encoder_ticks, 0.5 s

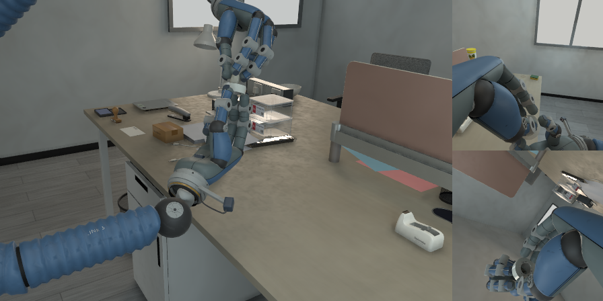R joints 53 -15 136 46 154 43 -117, 775 350 386, 7 40 91, 18 90 -41, 46, tips 26 39 198, 42 110 200, 11 111 200, -18 64 105. L joints 136 4 -42 70 -94 87 115, 774 372 454, -6 -61 -79, -91 35 -20, 9, tips 27 -57 198, 42 -87 199, 11 -95 199, -18 -66 99. Torso joints 179. Camera 968 -557 625, -21 91 -37, 97 23 2
2655,1878,3601,2575,3801,2538,720,46,26,39,198,42,110,200,11,111,200,-18,64,105,3590,2094,1573,2844,976,3041,3353,9,27,-57,198,42,-87,199,11,-95,199,-18,-66,99,179

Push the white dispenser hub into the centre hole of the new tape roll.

2656,1878,3600,2575,3800,2537,720,44,26,41,198,42,109,200,11,112,199,-18,64,105,3592,2066,1554,2831,949,3034,3327,0,27,-59,197,42,-87,199,11,-92,198,-18,-66,97,179
